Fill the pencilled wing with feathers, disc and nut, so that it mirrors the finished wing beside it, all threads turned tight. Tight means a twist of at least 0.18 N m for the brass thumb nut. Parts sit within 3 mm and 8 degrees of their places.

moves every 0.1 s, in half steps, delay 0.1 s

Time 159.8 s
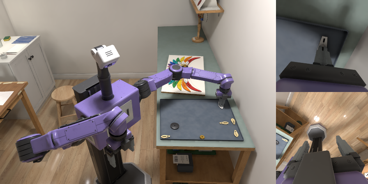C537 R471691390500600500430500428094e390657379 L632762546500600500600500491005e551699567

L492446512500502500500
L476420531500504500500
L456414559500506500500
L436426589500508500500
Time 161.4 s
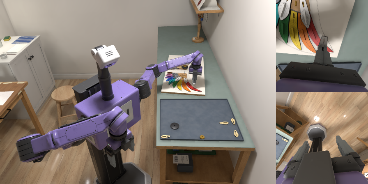C537 R471691390500600500430500428094e390657379 L591745606500600499595500469005e509709594

L422518609502512501500
L432526594502510501500
L445534576500508500500
L460540554500506500500
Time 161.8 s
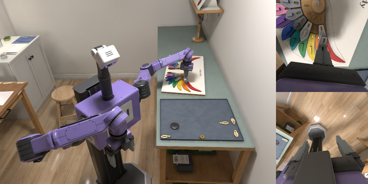C537 R471691391500600500430500428094e390657379 L578748624500600500593500462005e501709595

L474542534
L487536518
L495526506
L499516502
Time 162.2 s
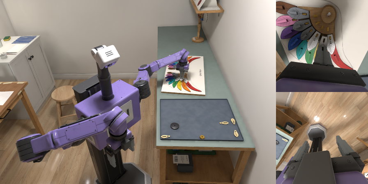C537 R471691391500600500430500428094e390657379 L575754629500600500592500461005e499712595

hold
hold
hold
hold
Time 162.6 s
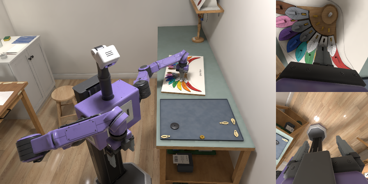C537 R471691390500600500430500428094e390657379 L575755629500600500592500461005e499712595

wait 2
L500502500
L498506499
L498510499
L498512499
hold
L500506500
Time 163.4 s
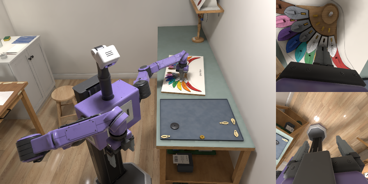C537 R471691390500600500430500428094e390657379 L575757629500600500592500461005e499713595

hold
hold
hold
L500500500500500500511
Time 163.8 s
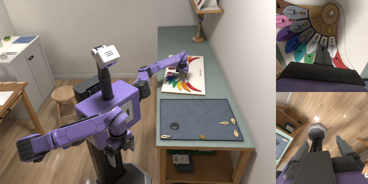C537 R471691390500600500430500428094e390657379 L575757629500600500592500461005e499713595

hold
L500496500
L500476500
L503454495500504500500
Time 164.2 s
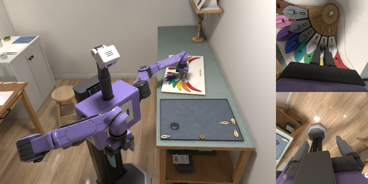C537 R471691391500600500430500428094e390657379 L575757629500600500592500461016e499713595

L518440464500524500500
L538440427500548500500
L558452390500572500500
L569468367500588500500
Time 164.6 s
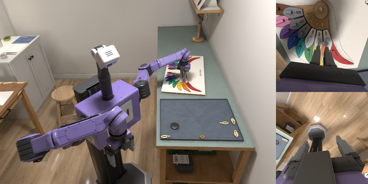C537 R471691390500600500430500428094e390657379 L581747618500600500579500439016e501708595

L575484356500596500500
L577494351500600500500
L577498351500602500500
L578500349500602500500
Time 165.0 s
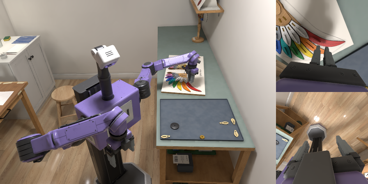C537 R471691391500600500430500428094e390657379 L591746598500600501543501410016e509705594

L578500349500602500500
L578500349500602500500
L578500349497602501500
L578500349498600499500
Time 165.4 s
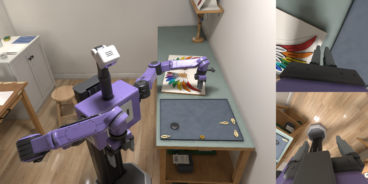C537 R471691390500600500430500428094e390657379 L603746575500600501490501401016e522703590

L578500349498600499500
L578500349498600499500
L580498350500602500500
L580500350500602500500
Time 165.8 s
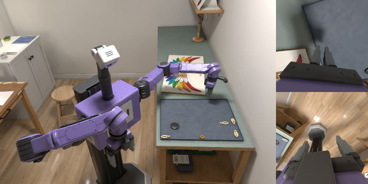C537 R471691390500600500430500428094e390657379 L616746551500600500440500420016e538701581

L579500347500602500500
L578500349498600499500
L576504354498596499500
L571510363499592497500
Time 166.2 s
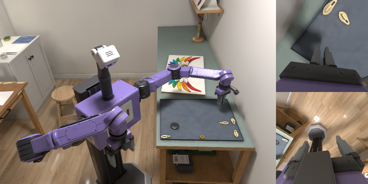C537 R471691390500600500430500428094e390657379 L628746528499600500407499463016e553699564

L564520378499582497500
L555530396499570497500
L543538421499554497500
L533542442501540498500
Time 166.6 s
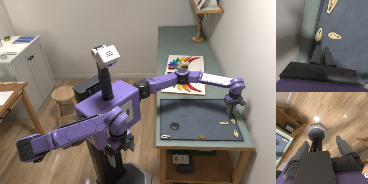C537 R471691390500600500430500428094e390657379 L637751509500600500400500506016e562698547

L520540468501524498500
L511534483
hold
hold
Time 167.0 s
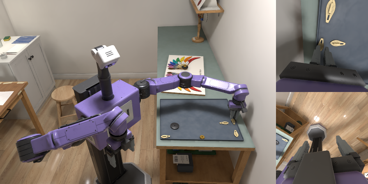C537 R471691390500600500430500428094e390657379 L639756506500600501401500514016e563700542

hold
hold
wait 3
L502512501
L502520501
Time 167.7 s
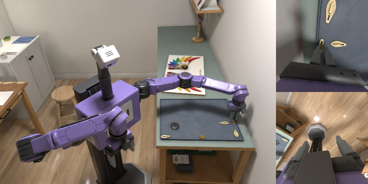C537 R471691390500600500430500428094e390657379 L639757506500600501401500513016e563700542

L502526501
L500524500
L500522500
L498518499
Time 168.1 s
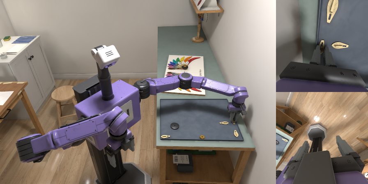C537 R471691390500600500430500428094e390657379 L639760506500600501401500513016e563701541

L500516500
L500516500499502502500
hold
hold
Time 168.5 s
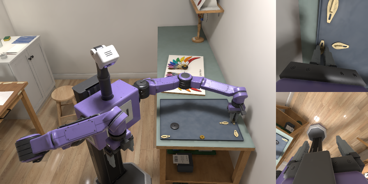C537 R470691390500600500430500428094e390657379 L639760506501600500401501513016e563701542

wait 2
L500508500
L498502499
L496500500e499504502
L491500500e498504508
L491504500e499508506
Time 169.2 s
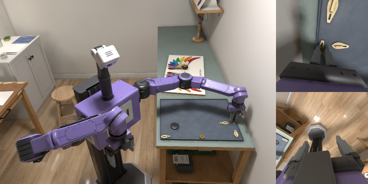C537 R471691390500600500430500428094e390657379 L639760506501600500401501514016e563702542

L491508500
L495512502
L497510501
L500508500
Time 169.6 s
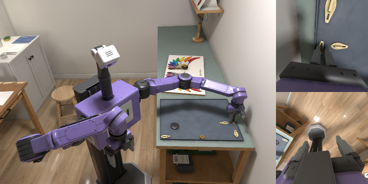C537 R471691390500600500430500428094e390657379 L638761506500600500401500514016e563703543

L500504500
hold
hold
hold
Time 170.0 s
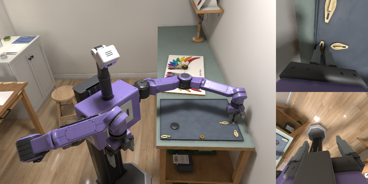C537 R471691390500600500430500428094e390657379 L638762506500600500401500514016e563703543

hold
L502488501
L502472501
L504466500
L507468499
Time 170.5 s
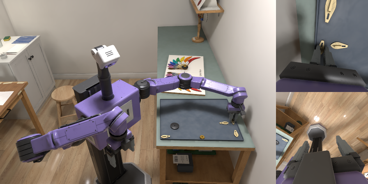C537 R471691390500600500430500428094e390657379 L638759506500600500401500514016e563702543

L505480498
hold
L503496499
hold
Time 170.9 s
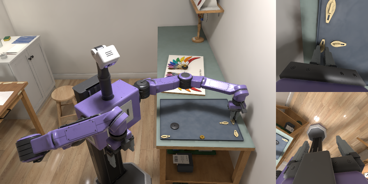C537 R471691390500600500430500428094e390657379 L639756506500600500401500514016e563701542

hold
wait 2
L496510503500504500500
L496520505500506500500
L495526506500506500500
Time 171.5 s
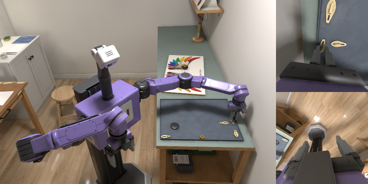C537 R471691390500600500430500428094e390657379 L639757506500600500401500516016e563701542

L496524503
L499522502500502500500
L500518500
L500514500
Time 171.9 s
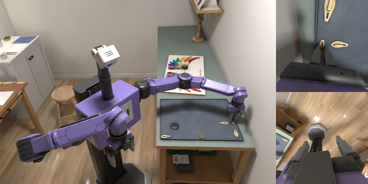C537 R471691390500600500430500428094e390657379 L639761506500600500402500517016e563702543

hold
hold
hold
hold
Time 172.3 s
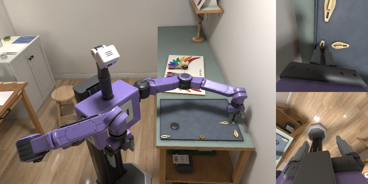C537 R471691390500600500430500428094e390657379 L638762506500600500402500517016e563702543

L500504500500500500484
hold
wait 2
L500492500
L500470500
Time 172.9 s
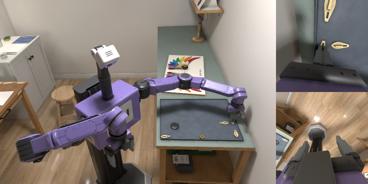C537 R471691390500600500430500428094e390657379 L638762506500600500402500517005e563702543

L495444515500492500500
L483418539500474500500
L468414571500452500500
L454426604500430500500
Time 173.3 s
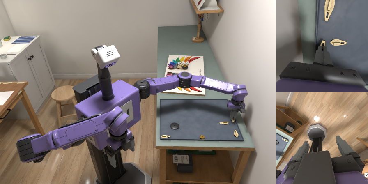C537 R471691390500600500430500428094e390657379 L637751511501600500400501507005e561699548

L444450628499414502500
L437472643499402502500
L434486648499398502500
L431494651501396503500
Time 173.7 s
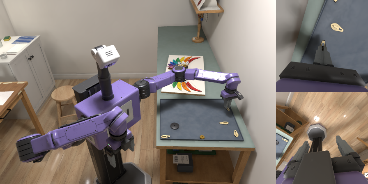C537 R471691391500600500430500428094e390657379 L628745531501600500408500460005e552699566

L431498651501396503500
L432500654501394503500e414510585
L432502654502394501500e409510576
L432502654502394501500e412506566
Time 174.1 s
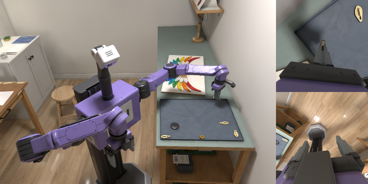C537 R471691390500600500430500428094e390657379 L619745552500600500438500422005e539701580

L433500652500396500500
L433498652500396500500
L433498650500396500500
L433500652502396501500
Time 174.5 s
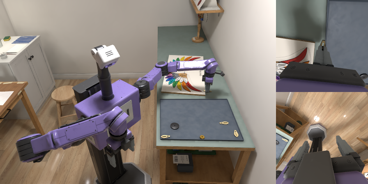C537 R471691390500600500430500428094e390657379 L609745576500600500490500401005e525702588

L433500652501396503500
L433502652502396501500
L433500650500396500500
L433500650500396500500
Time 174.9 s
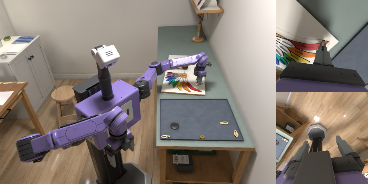C537 R471691390500600500430500428094e390657379 L598745602500600500551500414005e516705592

L435504646500400500500
L438508641502404501500
L444516628502412501500
L450522611502424501500
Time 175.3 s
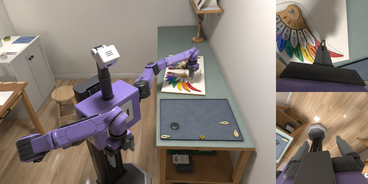C537 R471691391500600500430500428094e390657379 L588746624500600499587500451005e512706593

L460530592502438501500
L469538567502454501500
L481538544502470501500
L490536524
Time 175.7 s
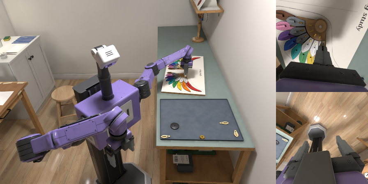C537 R471691391500600500430500428094e390657379 L583750636500600500597500477005e512708593

L495526511500492500500
L498516504
hold
hold
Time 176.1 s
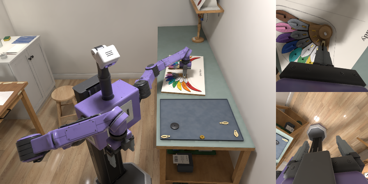C537 R471691390500600500430500428094e390657379 L582754638500600500598500482005e513709593

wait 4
L500502500
L501508498500502500500
L501510498
L498512499
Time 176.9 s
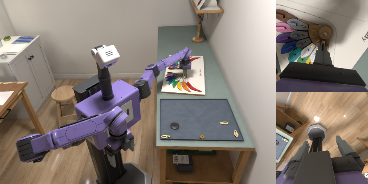C537 R471691390500600500430500428094e390657379 L582755638500600500598500482005e513710592

hold
hold
L500502500
hold
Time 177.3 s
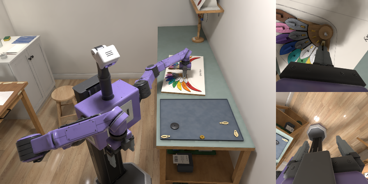C537 R471691390500600500430500428094e390657379 L582756638500600500598500481005e512711593

hold
L500500500500500500511
hold
hold
hold
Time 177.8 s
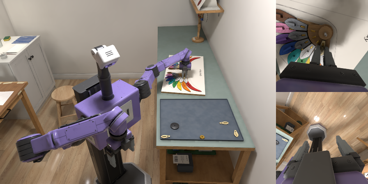C537 R471691390500600500430500428094e390657379 L582756638500600500598500481016e513711592

L500488500
L500468500
L489452486500494500500
L469444463500484500500
L451450441500476500500
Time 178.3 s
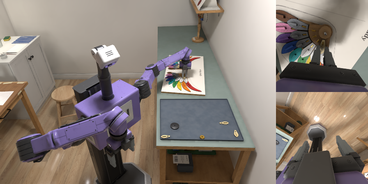C537 R471691391500600500430500428094e390657379 L582752637500600500598500482016e510709593

L441464429500472500500
L441478429500472500500
L447490434500474500500
L459496447500478500500
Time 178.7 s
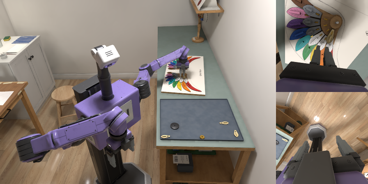C537 R471691390500600500430500428094e390657379 L572746626500600501600500498016e497711595

L470498461497484501500
L479500474497490501500
hold
L495500493
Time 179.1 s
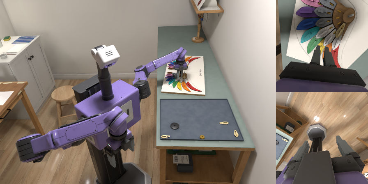C537 R471691390500600500430500428094e390657379 L568746621500600500600500505016e492713595

hold
hold
hold
B500500499
B500500495
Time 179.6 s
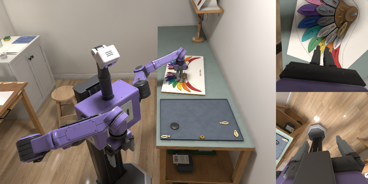C537 R471691390500600500430500428094e390657379 L568746621500600500600500506016e491713595

B500500486
B500500475
R498500499 L501500498 B500500464
B500500455
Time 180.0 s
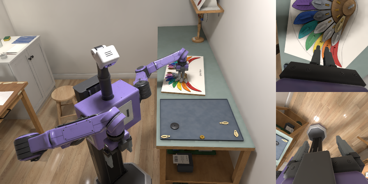C537 R466691389500600500427500432094e383657382 L575746614500600500600500501016e498713591

L502500496 B500500447
R498500499 B500500439
R498500499 B500500433
B500500427
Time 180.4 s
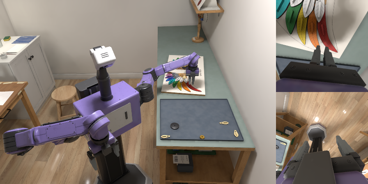C537 R446691386500600500415500447094e365657394 L595746586500600500598500482016e515713579

B500500423
R498500499 L501498498 B500500419
B500500418
B500500417
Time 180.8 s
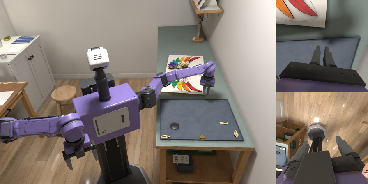C537 R424691386500600500406500465094e344657413 L611746551500600500593500462016e533713559

B500500418
B500500420
B500500424
L499500502 B500500429
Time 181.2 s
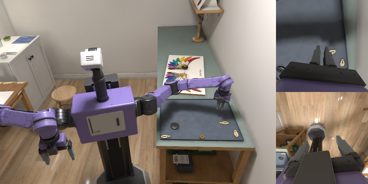C537 R397691393500600500400500491094e328657437 L621746503500600500579500439016e546713534

B500500435
B500500442
L499500502 B500500450
B500500459
